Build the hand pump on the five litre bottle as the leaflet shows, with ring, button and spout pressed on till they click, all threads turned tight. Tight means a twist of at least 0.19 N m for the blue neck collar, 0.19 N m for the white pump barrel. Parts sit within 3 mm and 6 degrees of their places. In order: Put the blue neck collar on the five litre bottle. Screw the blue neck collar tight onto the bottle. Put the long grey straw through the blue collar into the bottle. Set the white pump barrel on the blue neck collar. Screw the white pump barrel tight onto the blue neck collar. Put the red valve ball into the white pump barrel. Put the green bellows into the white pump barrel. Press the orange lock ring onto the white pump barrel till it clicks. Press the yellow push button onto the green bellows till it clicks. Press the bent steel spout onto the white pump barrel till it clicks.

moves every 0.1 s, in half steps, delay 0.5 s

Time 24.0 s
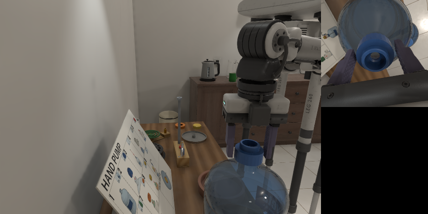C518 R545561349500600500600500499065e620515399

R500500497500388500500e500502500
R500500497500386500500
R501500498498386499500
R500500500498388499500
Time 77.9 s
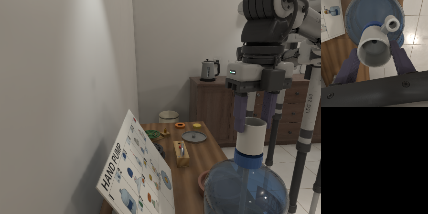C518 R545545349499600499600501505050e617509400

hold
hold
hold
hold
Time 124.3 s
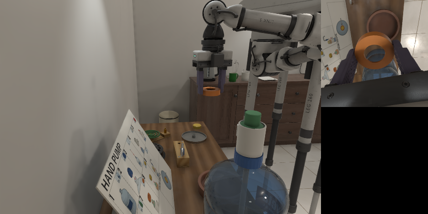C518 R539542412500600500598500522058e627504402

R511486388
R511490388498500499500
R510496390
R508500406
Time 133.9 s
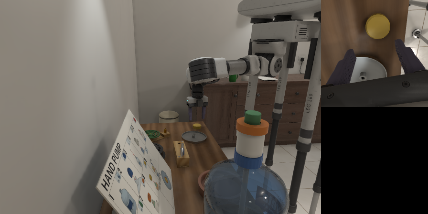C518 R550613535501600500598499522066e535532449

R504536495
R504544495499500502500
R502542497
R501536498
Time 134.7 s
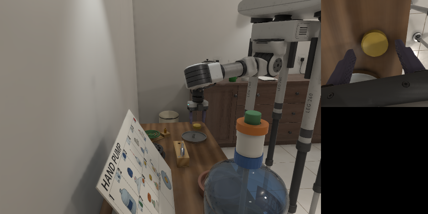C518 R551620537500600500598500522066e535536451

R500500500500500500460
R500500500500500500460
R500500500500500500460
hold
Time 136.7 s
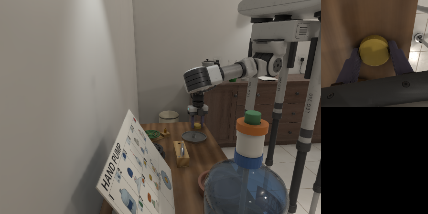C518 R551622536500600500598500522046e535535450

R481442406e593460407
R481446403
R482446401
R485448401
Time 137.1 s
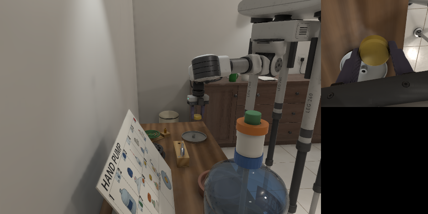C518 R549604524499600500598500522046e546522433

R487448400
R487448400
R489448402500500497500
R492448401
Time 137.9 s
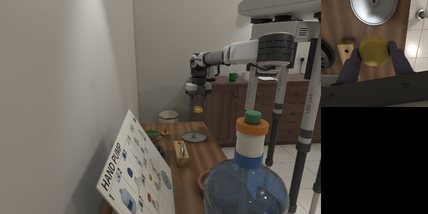C518 R542581482499600500598501522046e591509404

R502448401
R502448401
R505448401
R509448402
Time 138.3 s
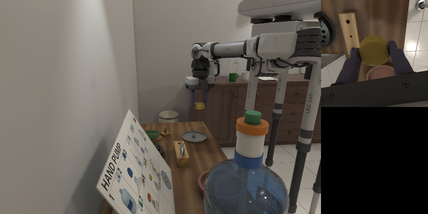C518 R540569461500600501598500522046e610507401

R512448401
R513448402
R513450402500500500500
R513454400e523478510
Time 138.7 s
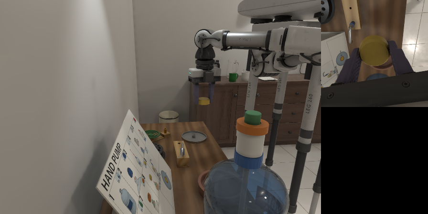C518 R540558440500600500598500522046e623507401

R511456398e516462515
R510460397e507470510
R509464394
R506470392
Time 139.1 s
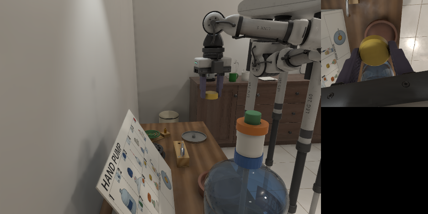C518 R542546419500600500598500522046e630505402

R505476391
R503482390
R501488388
R499492389
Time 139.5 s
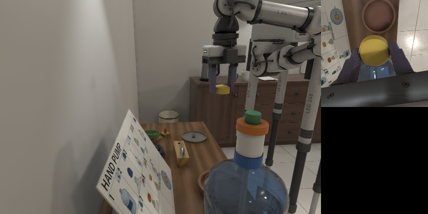C518 R544537397500600501598500522046e632500404

R499496392
R497500408
R497504428
R496504459
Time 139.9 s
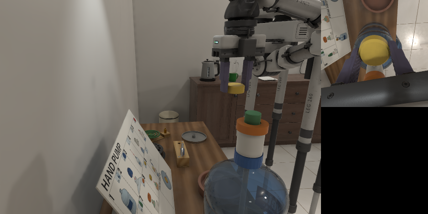C518 R545532373500600501598500522046e625500403

R497502488500500500500
hold
hold
hold
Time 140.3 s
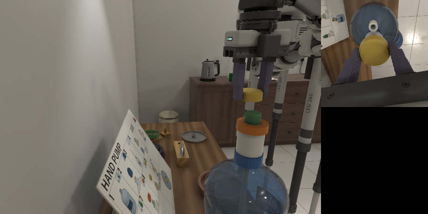C518 R545531352500600500598500522046e614501402

hold
R498500499
hold
R498502499
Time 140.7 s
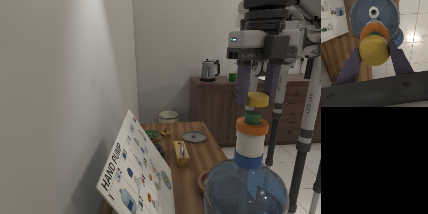C518 R545531349500600500598500522046e612501402

hold
R500500500
hold
R502504501
R502514501
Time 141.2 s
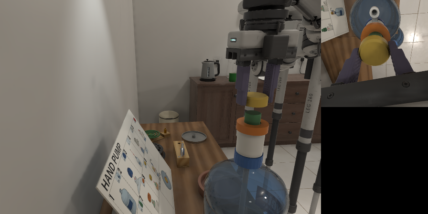C518 R544531348500600500598500522046e612501402

R503520500
R503522500
R502522501
R500522500
R500516500
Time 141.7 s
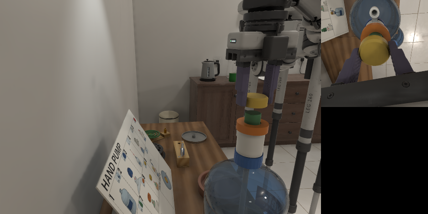C518 R545533348500600500598500522046e613502402

R500508500
hold
hold
R500508500
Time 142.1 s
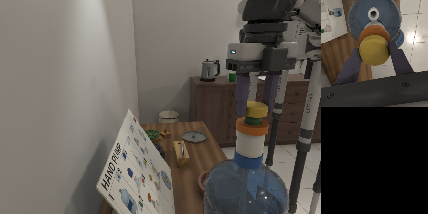C518 R545537349500600500598500522046e614504401

R500514500
R500518500
R500524500
R500526500
R498530499
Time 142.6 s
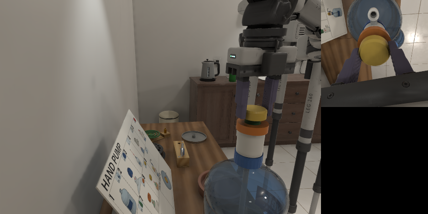C518 R545538349500600500598500522046e615504401

hold
hold
R500518500
R500508500
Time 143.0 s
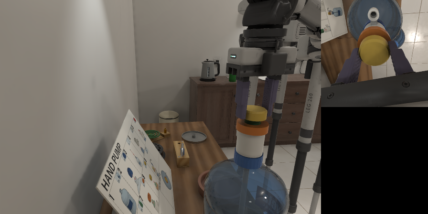C518 R545539349499600499598501522046e616505401

R500502500
R500496500
hold
hold
R500496500500500500512
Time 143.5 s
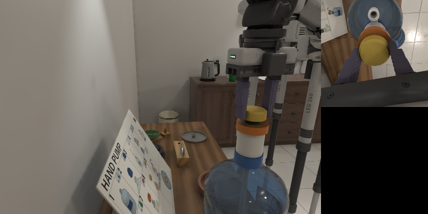C518 R545539348499600499598501522046e615504401

hold
hold
hold
hold
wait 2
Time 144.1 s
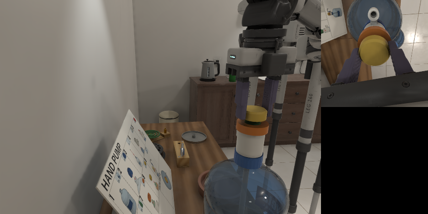C518 R545538348500600500598500522046e615504401

hold
hold
hold
hold
R503500500
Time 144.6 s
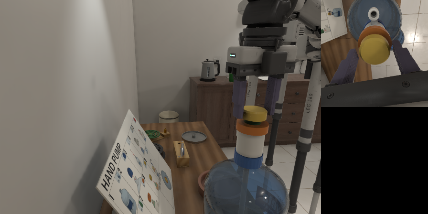C518 R545538348500600500598500522058e614504401

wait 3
R498472506
R494448518500502500500
R485452554500506500500
R476478585500508500496
R472512597500508500500
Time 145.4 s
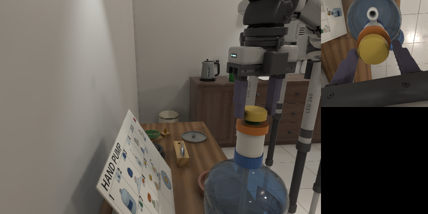C518 R545538348500600500598500522058e615504401

R472540597500508500493
R473560595500510500500
R473566592500510500497
R473568590500510500500
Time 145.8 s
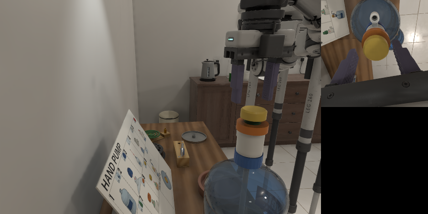C518 R543530356500600500598500519058e617500403

R475572586503508500500
R476574585503508500500
R476572585500510500495
R475572586500510500500
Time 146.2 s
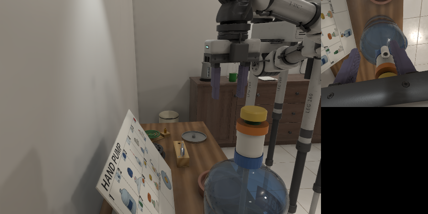C518 R537539376500600499599500512048e622504401

R475572586502510501497
R473572585502510501500
R475572584500508500497
R476572585500508500500
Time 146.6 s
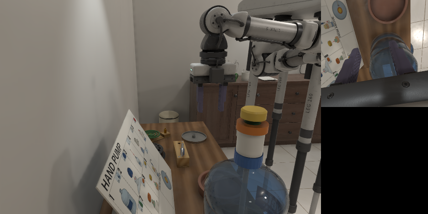C518 R533552393500600500600500507048e622509400

R476572585500510500500
R476572585500510500500
R476570582500510500497
R479560572502508501500
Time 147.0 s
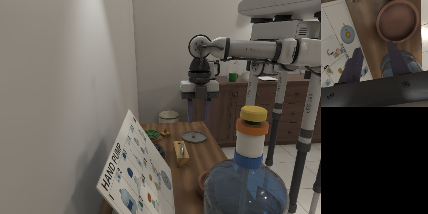C518 R527569414500600500600500499037e616516398

R482546557502506501500
R492526531
R497510510
hold
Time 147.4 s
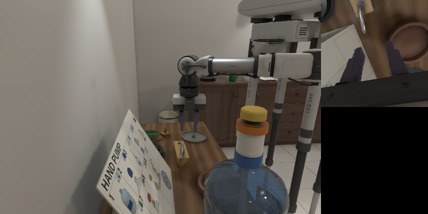C518 R522585432500600499600500492034e605523398

hold
hold
hold
R500520500
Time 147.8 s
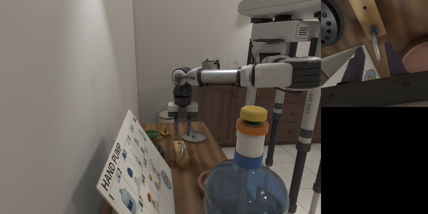C518 R520593442500600500599500488034e600526399

R500544500500502500500
R500558500
R502558501
R500546503
R499534502
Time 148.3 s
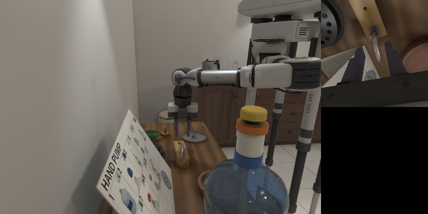C518 R520593442500600500599500488034e600527399

R498518499
hold
hold
R502500501500500500466
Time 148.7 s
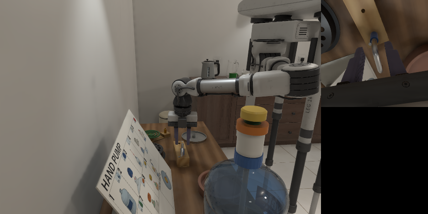C518 R520605442500600500599500487034e599532399

hold
R500500500
hold
hold
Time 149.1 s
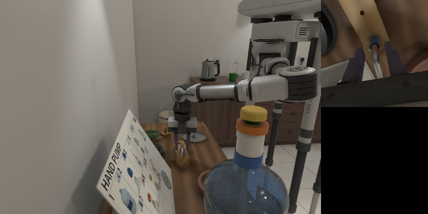C518 R520608442500600500599500487034e599534399

hold
hold
hold
R500472500
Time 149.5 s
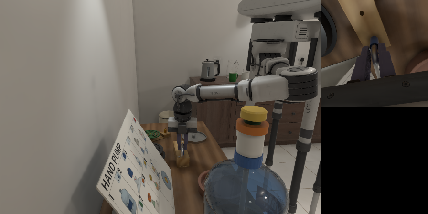C518 R520608442500600500599500487009e599534399

R501446498500498500500
R503440492498486499500
R506448485498474499500
R506454479500466500500e517484498
R507458478499464502500
R509462474499462502500
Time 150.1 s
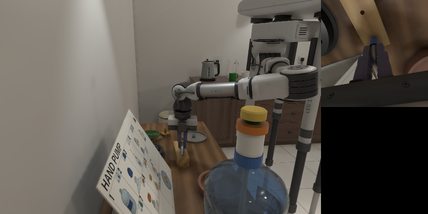C518 R520603442500600500599500488009e599531399

R509464472500460500500
R509466472500460500500
R509466472498462499500
R510466470498462499500
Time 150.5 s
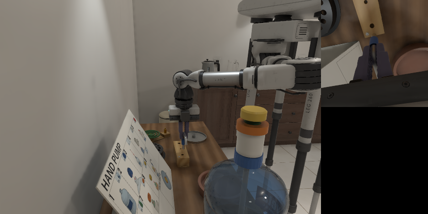C518 R521593438500600499599500511009e603526399

R510468470500460500500
R510470470500460500500
R510468467498462499500
R510468467498462499500
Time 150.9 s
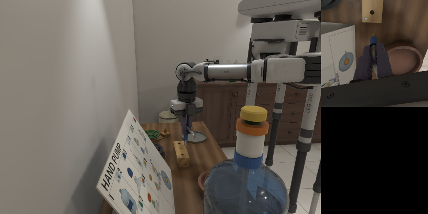C518 R523585432500600499592500539009e607522398

R510470467499462502500
R511470468500462500500
R511470468500460500500
R510470467498460499500
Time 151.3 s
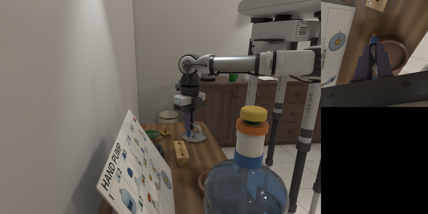C518 R525578425501600499577500564009e611517398

R511470468498462499500
R511470468500462500500
R511468466500462500500
R511468466498460499500
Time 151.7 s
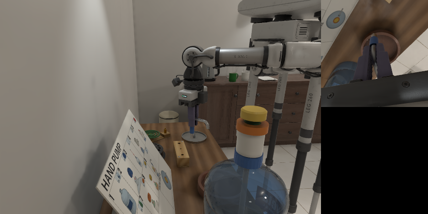C518 R527572418501600499555500583009e615513399

R511470468498460499500
R511470468500462500500
R511470468500462500500
R510470467500462500500
